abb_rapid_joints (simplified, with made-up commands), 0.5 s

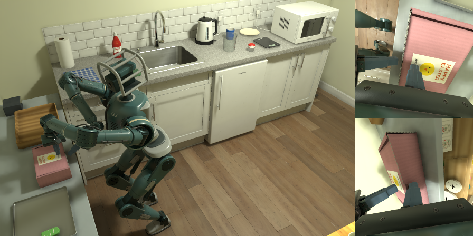R joints 128 -7 -114 123 -115 81 46, 389 48 883, 81 0 -59, -59 -1 -81, 0. L joints 121 20 -111 94 -61 79 -24, 449 53 919, 1 -2 -100, 100 1 1, 0. Torso joints 244. Base. Camera 390 1397 2000, -35 -73 -59, -90 44 0
T_ROB_R: MoveAbsJ [127.9,-7.4,-114.1,123.2,-115.4,81.0,45.6], v10, fine, tool0;
T_ROB_R: g_MoveTo 0.0;
T_ROB_L: MoveAbsJ [121.5,20.5,-111.0,93.8,-60.9,79.3,-24.3], v10, fine, tool0;
T_ROB_L: g_MoveTo 0.0;
Set_torso [243.9];
Set_base [0.0,0.0,0.0];

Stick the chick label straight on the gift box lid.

T_ROB_R: MoveAbsJ [131.3,12.7,-103.9,122.9,-92.9,76.7,19.5], v200, fine, tool0;
T_ROB_R: g_MoveTo 19.2;
T_ROB_L: MoveAbsJ [128.2,32.2,-109.6,97.0,-58.2,87.8,-30.8], v200, fine, tool0;
T_ROB_L: g_MoveTo 36.0;
